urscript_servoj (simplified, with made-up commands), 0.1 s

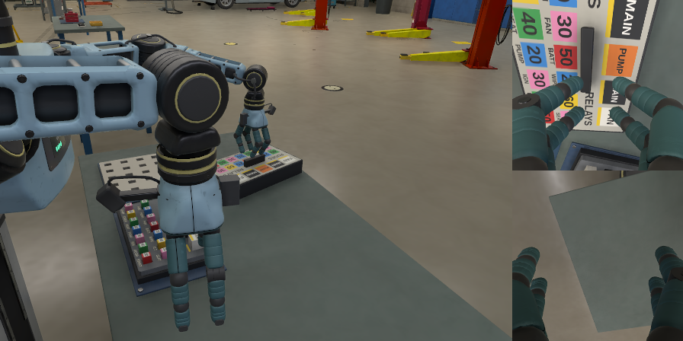R joints 26 121 -18 123 -61 85 110, 332 -396 274, 0 0 -100, 0 100 0, 112, tips 19 -66 131, 19 66 131, -19 66 131, -19 -66 131. L joints 90 45 -103 65 -82 80 -38, 568 327 94, -4 -3 -100, 53 -85 0, 28, tips 18 22 131, 19 -22 131, -19 -22 131, -19 22 131. Torso joints 706. Base. Camera 313 -769 599, 21 86 -46, 97 -23 2
right: servoj([0.4595, 2.1091, -0.3073, 2.1467, -1.0567, 1.4789, 1.9163])
right: rq_move(0)
right: set_thumb([0.019, -0.066, 0.131])
right: set_index([0.019, 0.066, 0.131])
right: set_middle([-0.019, 0.066, 0.131])
right: set_ring([-0.019, -0.066, 0.131])
left: servoj([1.5790, 0.7809, -1.7997, 1.1423, -1.4317, 1.3951, -0.6708])
left: rq_move(191)
left: set_thumb([0.018, 0.022, 0.131])
left: set_index([0.019, -0.022, 0.131])
left: set_middle([-0.019, -0.022, 0.131])
left: set_ring([-0.019, 0.022, 0.131])
set_torso([0.706])
set_base([0.000, 0.000, 0.0000])

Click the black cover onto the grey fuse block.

left: servoj([1.5717, 0.7714, -1.7983, 1.0643, -1.4589, 1.3710, -0.7942])
left: rq_move(190)
left: set_thumb([0.018, 0.022, 0.130])
set_base([0.000, 0.000, 0.0001])
